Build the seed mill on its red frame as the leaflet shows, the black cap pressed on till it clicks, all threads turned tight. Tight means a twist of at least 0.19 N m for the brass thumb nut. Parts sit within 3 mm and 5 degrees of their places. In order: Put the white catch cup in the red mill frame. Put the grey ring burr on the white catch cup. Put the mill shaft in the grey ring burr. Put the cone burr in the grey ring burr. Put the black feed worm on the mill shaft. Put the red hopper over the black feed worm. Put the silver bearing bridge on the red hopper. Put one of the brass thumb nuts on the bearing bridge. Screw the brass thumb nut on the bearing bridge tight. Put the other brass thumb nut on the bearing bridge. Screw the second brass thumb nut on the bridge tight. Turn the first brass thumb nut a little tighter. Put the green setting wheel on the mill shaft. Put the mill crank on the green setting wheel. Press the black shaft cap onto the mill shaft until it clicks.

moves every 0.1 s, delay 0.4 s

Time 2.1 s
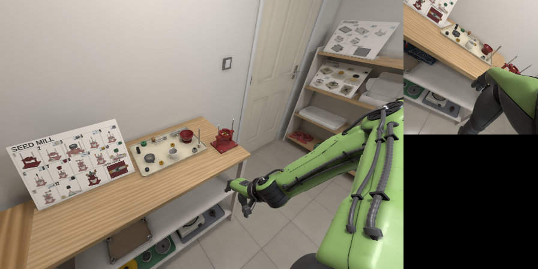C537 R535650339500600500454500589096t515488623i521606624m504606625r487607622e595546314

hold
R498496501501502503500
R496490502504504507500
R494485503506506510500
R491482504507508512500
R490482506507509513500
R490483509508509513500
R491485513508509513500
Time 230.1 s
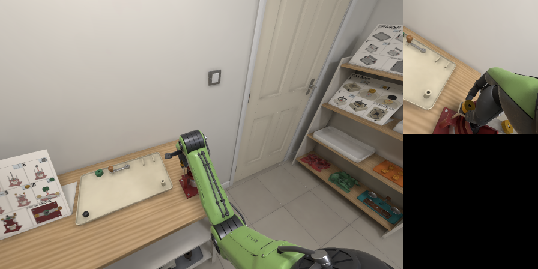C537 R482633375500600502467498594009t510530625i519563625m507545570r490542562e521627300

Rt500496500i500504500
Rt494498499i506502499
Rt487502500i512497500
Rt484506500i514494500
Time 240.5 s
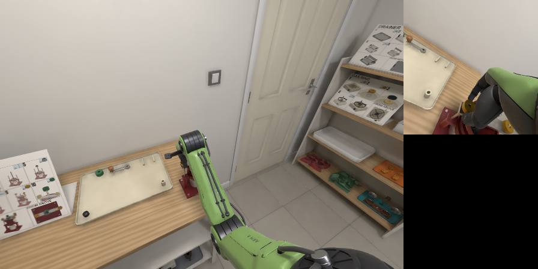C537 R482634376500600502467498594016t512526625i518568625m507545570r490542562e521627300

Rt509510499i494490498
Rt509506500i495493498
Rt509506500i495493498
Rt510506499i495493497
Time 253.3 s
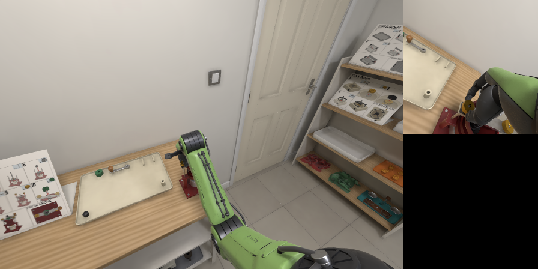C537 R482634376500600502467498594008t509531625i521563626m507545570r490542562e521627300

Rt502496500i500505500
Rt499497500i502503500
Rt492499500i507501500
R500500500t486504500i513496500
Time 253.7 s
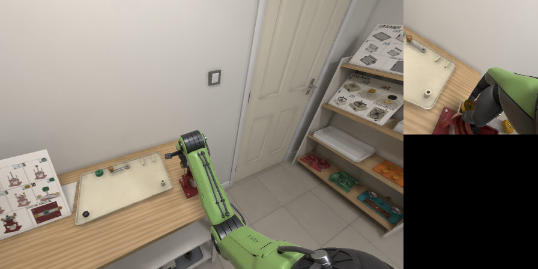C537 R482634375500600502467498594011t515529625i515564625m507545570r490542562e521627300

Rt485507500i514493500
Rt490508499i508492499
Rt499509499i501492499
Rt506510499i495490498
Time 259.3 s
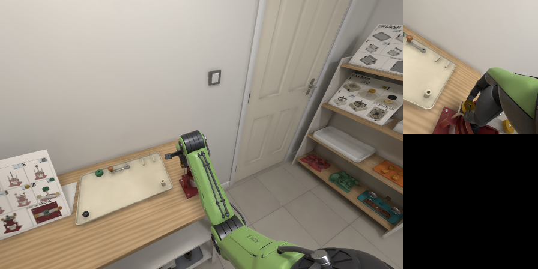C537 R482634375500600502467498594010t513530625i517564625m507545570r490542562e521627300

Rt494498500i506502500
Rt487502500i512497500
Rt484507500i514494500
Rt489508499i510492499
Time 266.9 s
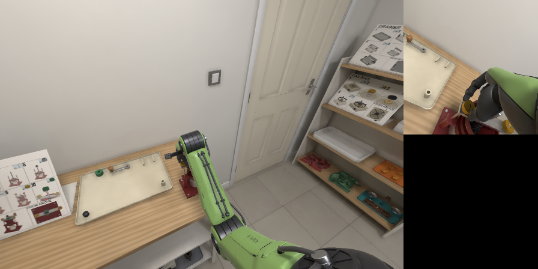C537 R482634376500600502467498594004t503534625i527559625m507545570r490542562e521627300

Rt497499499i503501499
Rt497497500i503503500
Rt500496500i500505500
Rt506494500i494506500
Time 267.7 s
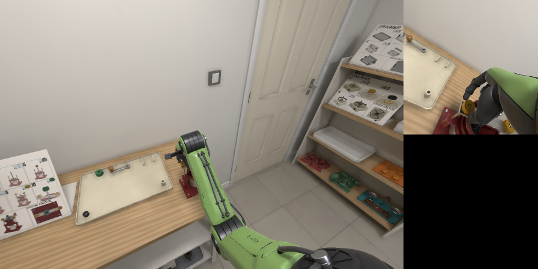C537 R482634375500600502467498594009t502530624i528564625m507545570r490542562e521627300

Rt503499500i497500500r500498504
Rt505499500i496500500m500499503
Ri498500500
Rm500500501
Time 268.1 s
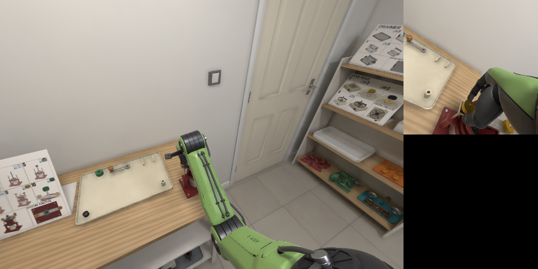C537 R482634376500600502467498594015t510527625i520568626m507545570r490542562e521627300

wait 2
Rt501506500i500495500
hold
Rt500505500
Rt500501500i500499500
Rt500507498i500493498m500500499
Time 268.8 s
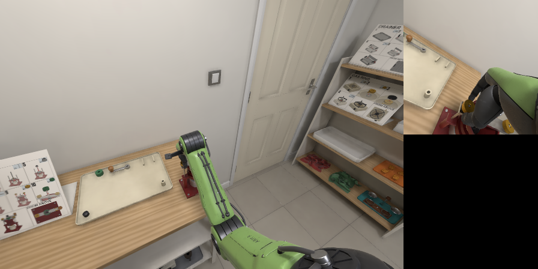C537 R482634376500600502467498594015t515526625i515568625m506544574r490540566e521627300

Rt501513496i502487496m500500497r500500497
Rt502518494i503483494
Rm500500497r500500497
Ri502484495m500500497r500500497
Rt502517495m500500497
Rm500500497r500500497
hold
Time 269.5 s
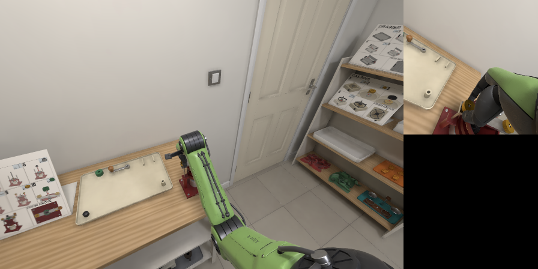C537 R482634375500600502467498594009t515530624i516564625m506544572r490540563e521627300

Rm500500497r500501497
hold
hold
Rm500500497r500501498
hold
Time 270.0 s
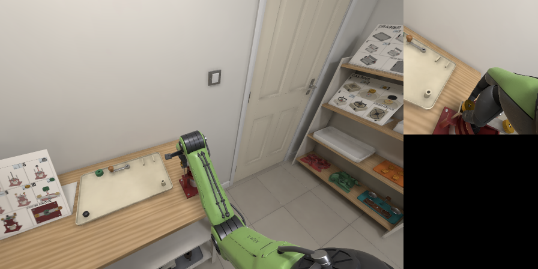C537 R482634376500600502467498594009t515530624i515563625m506544568r490540560e521627300

hold
Rm500501499r500502499
hold
hold
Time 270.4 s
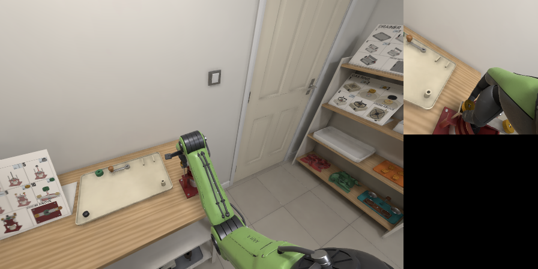C537 R482634375500600502467498594009t515530624i515563625m506544564r490542557e521627300

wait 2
Rt501511497i502490497m500500501r500500501
Rt500497500i500503500m500500502r500499502
Rt499495500i501505500m500500503
Rt494497500i506503500r500499502
Rt488501500i511499500m500500502r500500502
Rt486506500i513494500m500500502r500500502
Rt490508500i509493500
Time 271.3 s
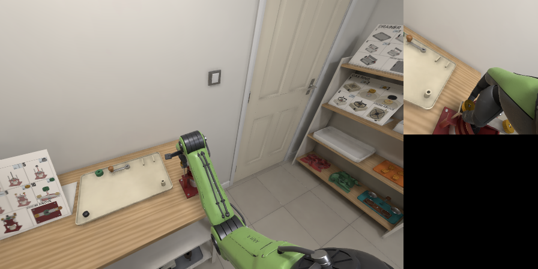C537 R482634375500600502467498594012t515529624i516565625m507545564r490543557e521627300

Rt499510500i502491499m500500502r500500501
Rt509514499i495486497r500500501
Rt514517497i492483494
Rt515511498i493487495
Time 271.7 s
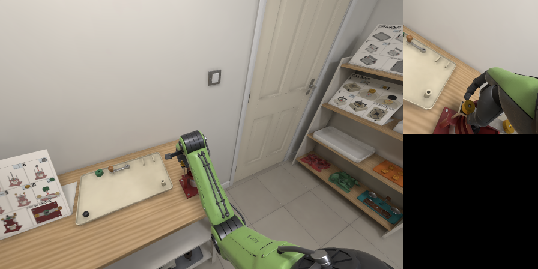C537 R482634376500600502467498594010t502529625i528564625m506545567r490543559e521627300

hold
Rt515511497m500500501r500499501
Rt514513496i494487494
Rt514515495i493486493
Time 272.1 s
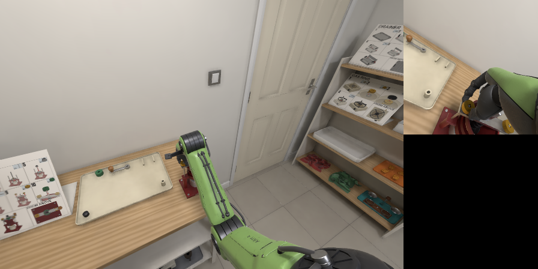C537 R482634376500600502467498594000t503536625i528557625m506545568r490543560e521627300

Rt514516494
Ri495484493
Rt512519493
Ri499483494
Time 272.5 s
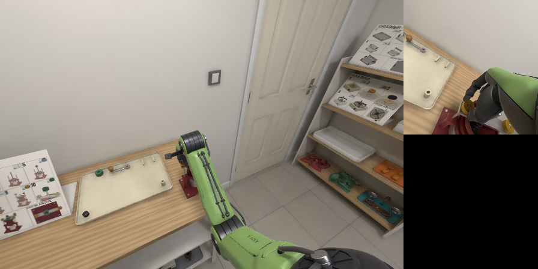C537 R482634376500600502467498594005t506533625i525560625m506545569r490542561e521627300

Rt504500499i499501500
Rt502497499i499504500
Rt501496500i499505500
Rt497497500i503503500
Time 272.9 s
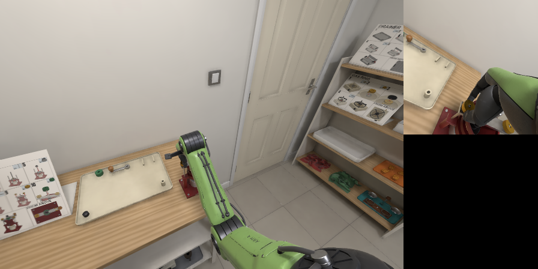C537 R482634375500600502467498594009t514530625i516563625m506545569r490542561e521627299

Rt490500500i509500500
Rt485505500i514496500
Rt486508500i513493500
Rt494509500i506492499
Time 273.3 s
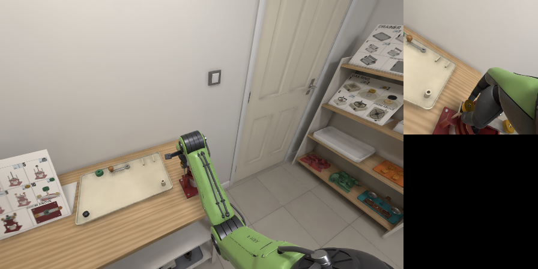C537 R482634376500600502467498594015t516527624i515567625m507545569r490542561e521627300

Rt505513499i497487497
Rt513516498i492483495
Rt516511499i493487496
Rt515511498i493487495
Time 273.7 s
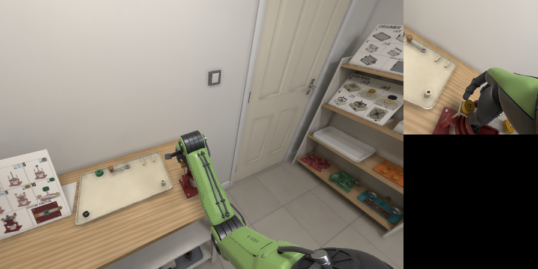C537 R482634375500600502467498594008t500531625i530563625m506545569r490542561e521627300

hold
Rt514513496i493487494
Rt514515495i494486493
Rt514516494i494485493
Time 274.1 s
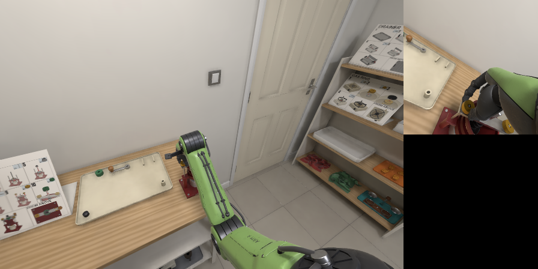C537 R482634376500600502467498594002t504535625i528558625m506545569r490542561e521627300

Rt514518493
Ri496483493
hold
Rt505501500i496501500
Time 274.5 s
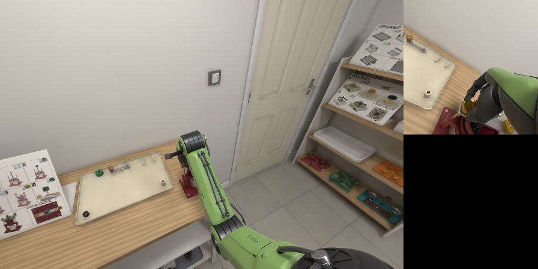C537 R482634376500600502467498594007t507532625i523561625m506545569r490542561e521627300

Rt504499499i499503500
Rt503497499i499505500
Rt500498500i501503500
Rt493499500i507501500
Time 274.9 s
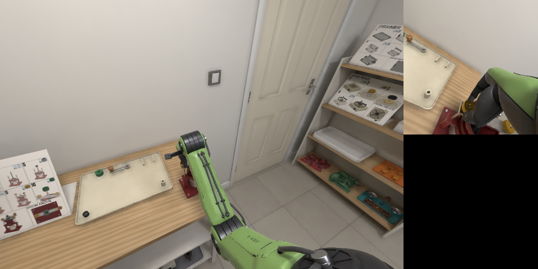C537 R482634375500600502467498594010t513529625i515563625m507545569r490542561e521627300

Rt486503500i512497500
Rt485507500i514493500
R500500500t490508500i509492500
Rt501511499i501490498
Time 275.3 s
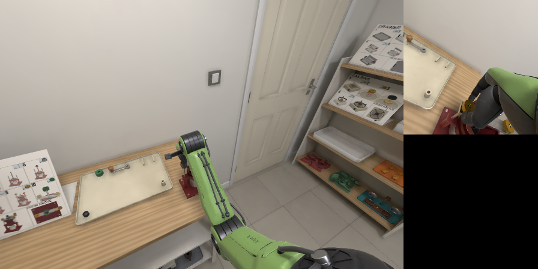C537 R482634375500600502467498594015t515526624i515568625m507545569r490542561e521627300

Rt510515498i494485495
Rt514517497i492483494
Rt515511499i493487496
Rt515511498i493487495
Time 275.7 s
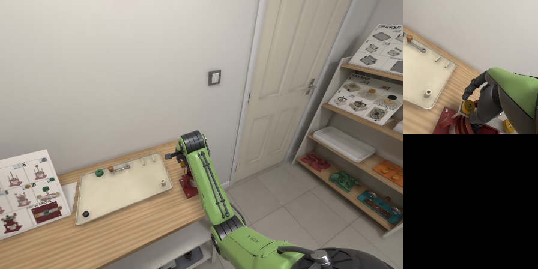C537 R482634376500600502467498594006t500532625i530561626m506545569r490542561e521627300

Rt515512497i493487494
Rt515514496i493486493
Rt515515495i493485493
Rt515516494i494485493
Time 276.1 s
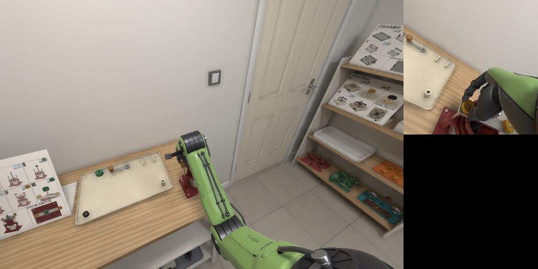C537 R482634376500600502467498594002t504535625i528558626m506545569r490542561e521627300

Rt515518493i495484493
hold
Ri499482494
Rt506499500i498502500
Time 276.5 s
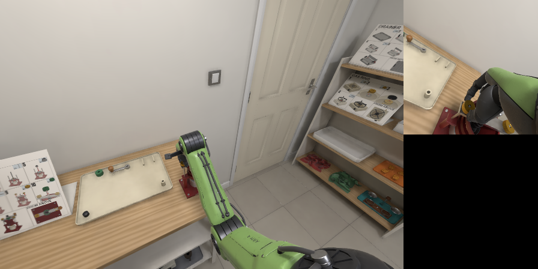C537 R482634376500600502467498594007t506532625i522561625m506545569r490542561e521627300

Rt505496500i499505500
Rt503496500i498505500
Rt497498500i503502500
Rt489501500i510499500
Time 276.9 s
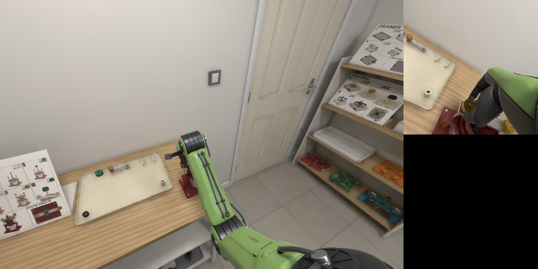C537 R482634375500600502467498594009t512530624i516563625m506545569r490542561e521627299

Rt485506500i514494500
Rt487508500i512493500
Rt496510500i504491499
Rt507514499i496487497
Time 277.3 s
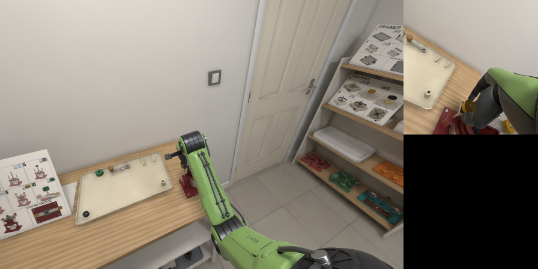C537 R482634376500600502467498594016t513526625i517568625m507545569r490542561e521627300

Rt514517497i492483494
Rt516511498i493487495
hold
Rt515512497i494487494
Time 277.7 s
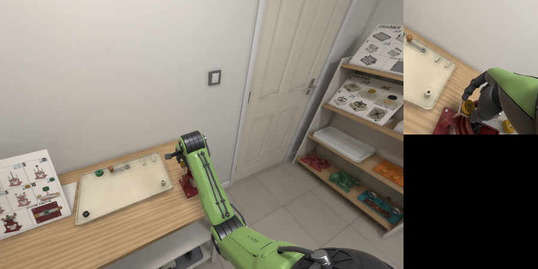C537 R482634376500600502467498594003t500534625i530559625m506545569r490542561e521627300

Rt515513496i494486494
Rt515514495i493486493
Rt516516495
Rt516517494i495485493
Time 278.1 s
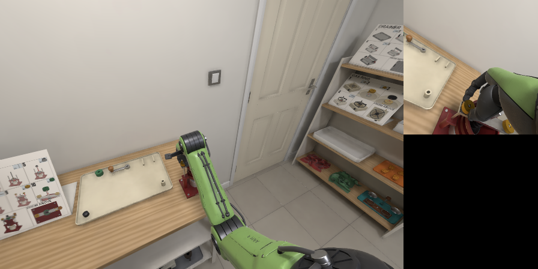C537 R482634376500600502467498594003t504534625i527559625m506545569r490542561e521627300

Ri497484494
Rt514519494
Rt508499500i496502500
Rt507497500i497504500
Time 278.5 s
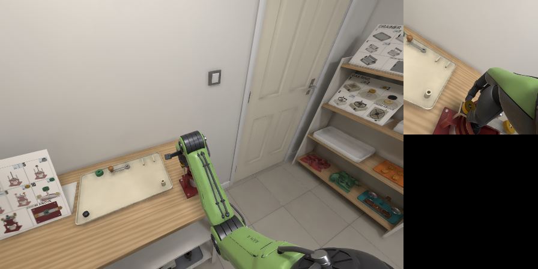C537 R482634375500600502467498594007t506532624i521561625m506545569r490542561e521627299

Rt507496500i498505500
Rt500497500i501503500
Rt492499500i508501500
Rt486504500i513497500
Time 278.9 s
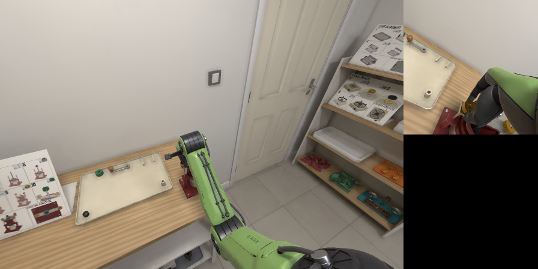C537 R482634375500600502467498594011t512529625i516564625m506545569r490542561e521627299

Rt485507500i514493500
Rt492509500i508492500
Rt502512499i499489498
Rt512516498i493484495
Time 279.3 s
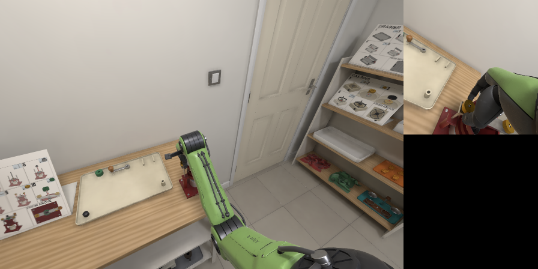C537 R482634376500600502467498594015t511526625i520567625m506545569r490542561e521627300

Rt514516497i492483494
Rt515510498i493488495
Rt515510498i493488495
Rt515511497i493487494
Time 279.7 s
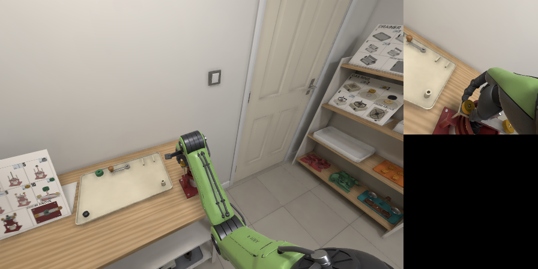C537 R482634376500600502467498594001t501536625i529558625m506545569r490542561e521627300

Rt516513496i494487494
Rt516514495i494486493
Rt516515494i494486493
Rt516517494
Rt516518494i497484494
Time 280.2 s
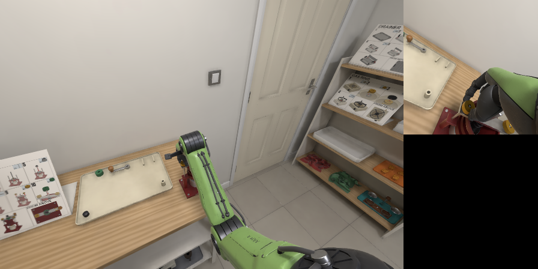C537 R482634375500600502467498594002t503535624i526558625m506545569r490542561e521627299

hold
Rt511497501i497504501
R503499500t510495500i498506500
Rt508495501i499506500
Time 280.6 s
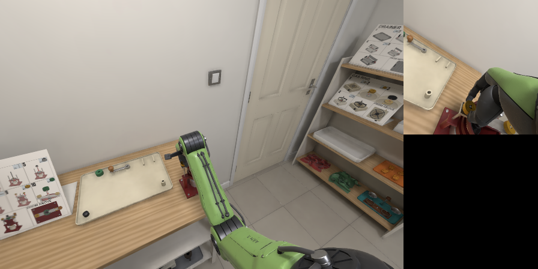C537 R481634375500600502466498594007t505532624i519561625m506545569r490542561e521627299

Rt497498500i505502500
R500500500t488502500i511498500
Rt485507500i514494500
Rt489509500i511492500
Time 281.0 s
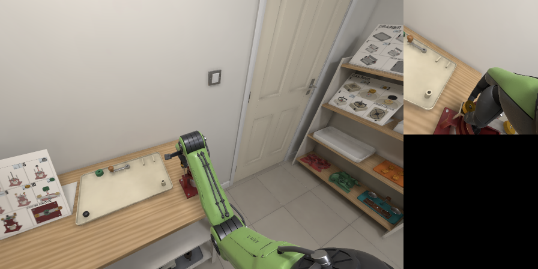C537 R482634375500600502466498594013t513527625i515565626m507545569r490542561e521627299

Rt499511500i503490499
Rt508515498i495486496
Rt513517497i491483494
Rt515511499i492486495
